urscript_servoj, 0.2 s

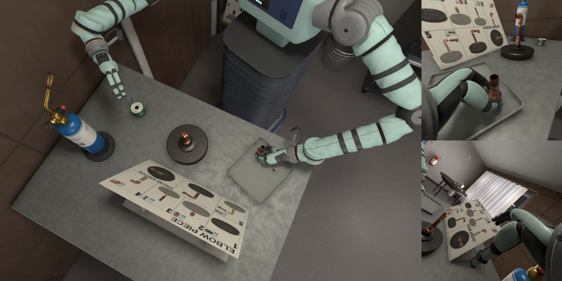R joints 46 41 -14 78 125 -75 -31, 576 -172 270, 21 53 -82, 33 75 57, 81, tips 13 -10 103, 18 89 104, 3 90 105. L joints 12 75 -52 107 128 -11 -15, 354 257 17, -9 -66 -74, -99 14 0, 10, tips 13 -24 104, 13 -55 105, 5 -37 58. Torso joints 337. Base. Camera 689 314 979, -23 -22 -95, -68 74 -1
servoj([0.7953, 0.7206, -0.2491, 1.3601, 2.1739, -1.3077, -0.5386]) # right
rq_move(0) # right
set_thumb([0.013, -0.010, 0.103]) # right
set_index([0.018, 0.089, 0.104]) # right
set_middle([0.003, 0.090, 0.105]) # right
servoj([0.2171, 1.3015, -0.9160, 1.8708, 2.2409, -0.1843, -0.2596]) # left
rq_move(224) # left
set_thumb([0.013, -0.024, 0.104]) # left
set_index([0.013, -0.055, 0.105]) # left
set_middle([0.005, -0.037, 0.058]) # left
set_torso([0.337])
set_base([0.000, 0.000, 0.0000])

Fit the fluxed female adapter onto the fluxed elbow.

rq_move(255) # left
set_thumb([0.015, -0.041, 0.099]) # left
set_index([0.016, -0.038, 0.099]) # left
set_middle([0.005, -0.037, 0.056]) # left
